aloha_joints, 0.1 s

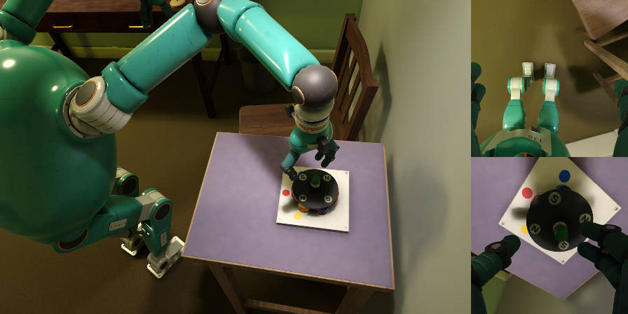R joints 139 53 96 91 67 86 91, 263 -664 141, 0 0 -100, 91 -41 0, 58, tips 0 -38 146, 12 37 147, -12 36 146. L joints 143 33 -75 87 -66 96 -3, 432 -77 207, 0 0 -100, 0 -100 0, 126, tips 0 75 145, 12 -74 147, -12 -74 147. Torso joints 337. Base. Camera -117 -849 768, 41 43 -80, 59 -79 -13
[2.495, 0.583, -1.314, 1.518, -1.153, 1.680, -0.053, 1.00, 0.000, 0.075, 0.145, 0.012, -0.074, 0.147, -0.012, -0.074, 0.147, 2.432, 0.920, 1.680, 1.592, 1.172, 1.499, 1.581, 0.46, 0.000, -0.038, 0.146, 0.012, 0.037, 0.147, -0.012, 0.036, 0.146, 0.337, 0.000, 0.000, 0.000]

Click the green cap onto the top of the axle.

[2.496, 0.583, -1.313, 1.518, -1.153, 1.680, -0.053, 1.00, 0.000, 0.075, 0.145, 0.012, -0.074, 0.147, -0.012, -0.074, 0.147, 2.510, 0.860, 1.577, 1.662, 1.109, 1.550, 1.552, 0.48, 0.000, -0.040, 0.145, 0.012, 0.038, 0.147, -0.012, 0.038, 0.146, 0.336, 0.000, 0.000, 0.000]
